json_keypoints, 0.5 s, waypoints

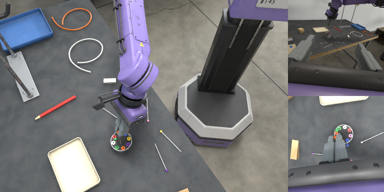R 581 -497 144, 28 -21 -94, -76 -65 -8, 6. L 521 26 274, 0 -100 -7, -100 0 -1, 94. Camera 845 -414 785, -51 -4 -86, -10 100 1
{"right": {"points": [547.7, -472.8, 256.2, 590.8, -489.1, 144.6, 571.4, -505.8, 142.6]}, "left": {"points": [520.7, 145.3, 282.0, 463.6, 25.7, 272.9, 577.6, 25.4, 274.3]}}

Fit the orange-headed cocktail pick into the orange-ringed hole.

{"right": {"points": [556.2, -465.7, 248.8, 597.7, -483.7, 137.2, 582.6, -496.7, 135.5]}, "left": {"points": [520.3, 145.4, 282.3, 463.2, 25.8, 273.2, 577.2, 25.5, 274.6]}}
